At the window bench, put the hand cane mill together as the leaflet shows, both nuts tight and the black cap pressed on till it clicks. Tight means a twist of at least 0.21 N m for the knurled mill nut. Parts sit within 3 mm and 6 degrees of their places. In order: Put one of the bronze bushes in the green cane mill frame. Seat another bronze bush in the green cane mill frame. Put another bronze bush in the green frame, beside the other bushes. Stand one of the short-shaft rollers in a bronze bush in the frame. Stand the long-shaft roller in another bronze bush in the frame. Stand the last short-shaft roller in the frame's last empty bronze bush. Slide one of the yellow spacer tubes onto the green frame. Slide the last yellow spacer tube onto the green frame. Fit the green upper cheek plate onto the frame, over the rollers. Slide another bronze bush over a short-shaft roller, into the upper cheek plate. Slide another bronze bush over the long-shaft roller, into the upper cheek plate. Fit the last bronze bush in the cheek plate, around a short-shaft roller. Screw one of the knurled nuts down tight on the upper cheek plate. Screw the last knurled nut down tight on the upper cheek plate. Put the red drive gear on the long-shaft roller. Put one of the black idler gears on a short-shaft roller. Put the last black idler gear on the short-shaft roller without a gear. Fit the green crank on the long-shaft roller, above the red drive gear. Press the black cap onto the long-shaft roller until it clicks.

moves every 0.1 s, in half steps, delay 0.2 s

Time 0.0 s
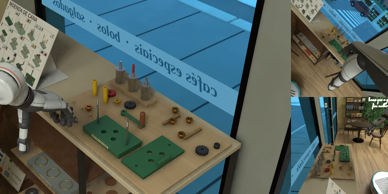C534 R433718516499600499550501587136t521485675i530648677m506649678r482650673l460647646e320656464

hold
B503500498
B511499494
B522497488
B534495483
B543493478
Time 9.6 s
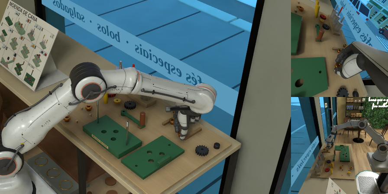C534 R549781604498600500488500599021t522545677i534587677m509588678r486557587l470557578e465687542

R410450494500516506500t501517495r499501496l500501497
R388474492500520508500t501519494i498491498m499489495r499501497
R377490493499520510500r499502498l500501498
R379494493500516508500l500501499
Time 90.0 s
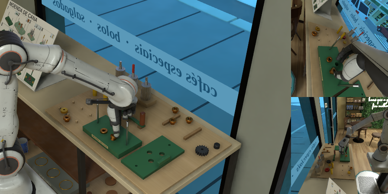C534 R484774597500600499495501600046t517531676i534599678m509599678r486557594l470556584e411656527

R489500501t508507500
R489502503t509508500
R489502503t510508499
R489502503t511509499
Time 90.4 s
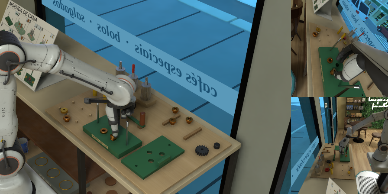C534 R483774598500600499495501600047t517530677i534599678m509599678r486557594l470556584e410655527

R489502503t511510499
R489496501t511511499
R492488498t508508499
R501482484
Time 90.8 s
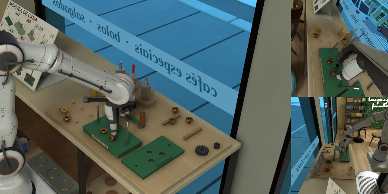C534 R482773598500600498495502600045t521533677i534599678m509599678r486557594l470556584e409655526

R507482469t498501500
R507484469t494495501
R505488475t494495501
R504492480t496496500
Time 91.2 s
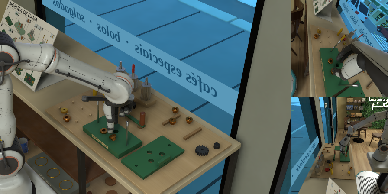C534 R481770595500600499495501600037t528540676i534599678m509599678r486557594l470556584e406655525

R503494484t498498500
R501496490
R502496494
hold
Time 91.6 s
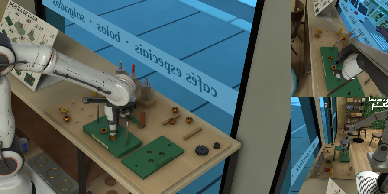C534 R482768590499600500495500600042t522535676i534599678m509599678r486557594l470556584e405655524

hold
hold
R495506515
R495512532
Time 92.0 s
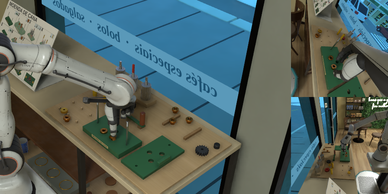C534 R483767590499600499495501600043t522534677i534599678m509599678r486557594l470556584e405655524

R495514538
R495512538
R493512538
R494512536
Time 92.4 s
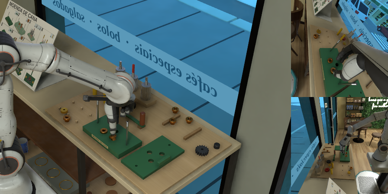C534 R482770596499600499495501600043t522534677i534599678m509599678r486557594l470556584e407655525

R496518520
R499522502
R501514490
R502502486
